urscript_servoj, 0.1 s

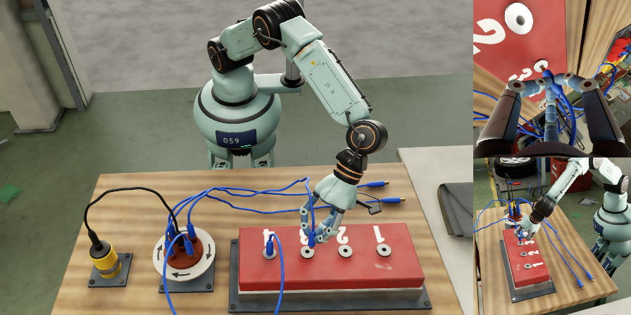R joints -31 42 70 -46 62 100, 618 210 168, 40 -43 -81, 55 -59 59, 8, tips 0 -8 143, 13 5 145, -13 5 145. Torso joints 285. Base. Camera 1177 102 960, -72 -7 -69, -3 100 -7
servoj([-0.5454, 0.7346, 1.2254, -0.7967, 1.0765, 1.7525])
rq_move(240)
set_thumb([0.000, -0.008, 0.143])
set_index([0.013, 0.005, 0.145])
set_middle([-0.013, 0.005, 0.145])
set_torso([0.285])
set_base([0.000, 0.000, 0.0000])

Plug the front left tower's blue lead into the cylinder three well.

servoj([-0.5390, 0.7406, 1.2304, -0.7920, 1.0663, 1.7500])
rq_move(255)
set_thumb([0.000, -0.001, 0.139])
set_index([-0.004, -0.003, 0.135])
set_middle([0.004, -0.002, 0.136])
